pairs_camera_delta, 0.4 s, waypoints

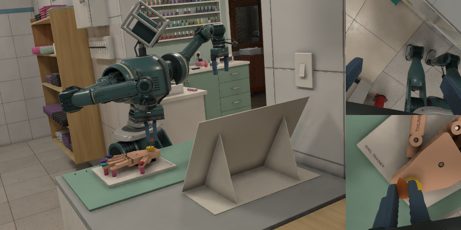R -80 89 1477, 10 97 22, -99 12 -7, 15. L 251 -231 1996, 11 97 22, -58 24 -78, 110. Base. Camera 529, -11 -97 -22

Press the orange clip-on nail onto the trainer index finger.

R: position x=-88 y=+26 z=-64 rotation rx=+3.4 ry=+32.2 rz=+7.5 grip=-15 | L: rotation rx=+0.1 ry=+0.0 rz=+0.0 | base forward=+0 left=+0 turn_left=+0.0
